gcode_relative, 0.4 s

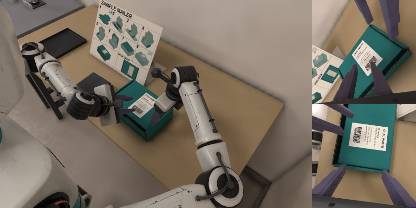R 524 -126 114, 4 29 -96, 99 -15 0, 94. L 475 -7 138, 71 -2 -70, -56 -63 -54, 34. Base. Camera 105 -379 790, 51 35 -78, 56 -83 0

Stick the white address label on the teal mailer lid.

T1 G91 G1 X-5.0 Y-4.7 Z-35.9 A0.7 B-0.8 C-0.2 S111.6
T2 G91 G1 X17.1 Y-2.9 Z6.9 A-15.4 B10.6 C16.6 S34.1
